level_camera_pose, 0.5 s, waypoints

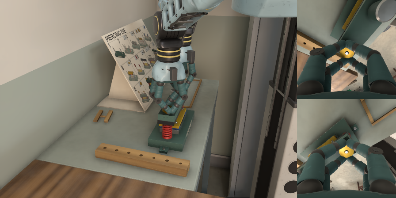R 101 331 866, 0 100 0, 80 0 61, 0, tips 19 -7 130, 19 7 130, -19 7 130, -19 -8 130. L 50 332 703, 0 100 0, 97 0 26, 0, tips 20 4 129, 19 -7 130, -19 -2 128, -19 7 129. Base. Camera 1273, 0 40 92, 100 1 0
R525583466500600500580500561000t500500500i500500500m500500500r500500500 L513583426500600500597500526000t500500500i500500500m500500500r500500500 B500500500

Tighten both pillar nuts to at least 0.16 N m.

R525582466500600500579500561000t499504499i500494497m500492497r500505498 L513583426500600500599500487000t499501501i500502499m500498501r500498500 B500501500
